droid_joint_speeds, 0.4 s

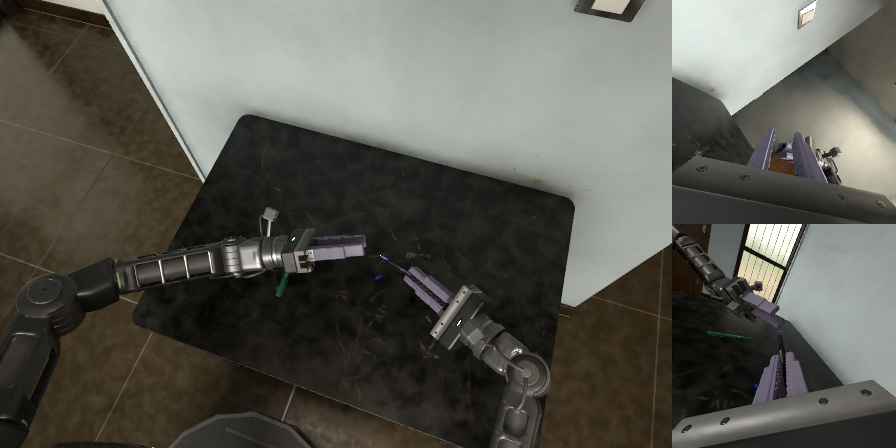R joints 78 98 101 82 129 -65 -110, 620 -279 153, 49 84 -24, 76 -27 60, 9. L joints 33 95 59 79 41 32 77, 641 -159 173, 32 -93 18, -75 -13 65, 27. Torso joints 519. Camera 297 -273 1010, 40 18 -90, 33 -94 -4

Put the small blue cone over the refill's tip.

[0.27, -0.05, 0.00, 0.25, -0.02, 0.17, 0.31, 1.00, 0.15, 0.03, 0.14, 0.38, 0.04, -0.79, -0.38, 0.76, 0.000]
